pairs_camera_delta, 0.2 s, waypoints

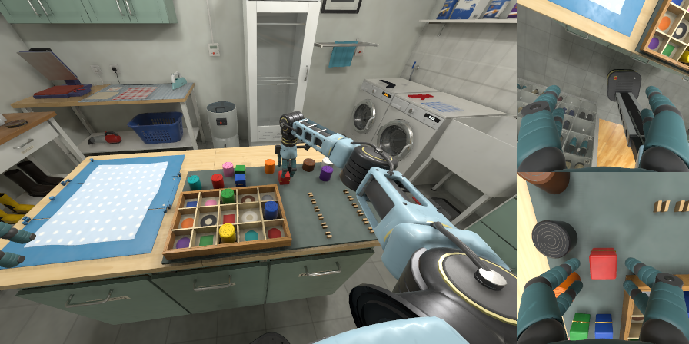R 119 -13 760, 0 75 66, 11 66 -75, 60, tips 19 -38 130, 19 38 131, -19 38 131, -19 -38 131. L -403 126 222, 0 75 66, 89 -30 34, 112, tips 19 66 131, 19 -66 131, -19 -66 131, -19 66 131. Base. Head -26 41. Camera 581, 0 -75 -66

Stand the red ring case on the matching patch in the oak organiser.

R: position x=-1 y=+14 z=+12 rotation rx=+0.0 ry=+0.1 rz=+0.1 grip=-1 thumb thumb_x=+0 thumb_y=+0 thumb_z=+0 index index_x=+0 index_y=+0 index_z=+0 middle middle_x=+0 middle_y=+0 middle_z=+0 ring ring_x=+0 ring_y=+0 ring_z=+0 | L: position x=+0 y=+0 z=+0 rotation rx=+0.0 ry=+0.0 rz=+0.0 | base forward=+0 left=+0 turn_left=+0.0
